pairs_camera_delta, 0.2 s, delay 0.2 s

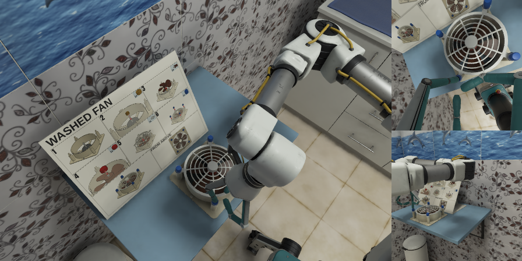R 55 186 759, -33 45 83, 93 29 22, 8, tips 0 0 198, 13 8 146, -14 8 146. Base. Camera 829, 2 -52 -85

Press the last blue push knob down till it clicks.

position x=+0 y=-10 z=-17 rotation rx=-0.4 ry=-1.2 rz=+0.7 grip=+2 thumb thumb_x=+0 thumb_y=+2 thumb_z=+3 index index_x=+0 index_y=+0 index_z=+1 middle middle_x=+0 middle_y=+0 middle_z=+0 | base forward=+0 left=+0 turn_left=+0.0
